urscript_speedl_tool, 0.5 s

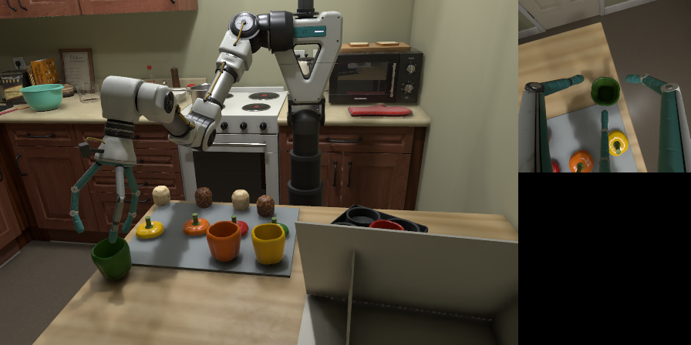R -345 427 689, -18 92 -36, -58 20 79, 93, tips 0 -53 199, 46 27 199, -46 27 200. Base. Camera 544, -2 40 91, 100 4 0

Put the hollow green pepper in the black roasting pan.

speedl(in_tool([-0.029, 0.020, 0.080, -0.14, -0.07, 0.07]), a=5)
rq_move(128)
set_thumb([0.000, 0.006, 0.000])
set_index([-0.006, -0.004, 0.000])
set_middle([0.007, -0.004, 0.000])
set_base([0.000, 0.000, 0.000])
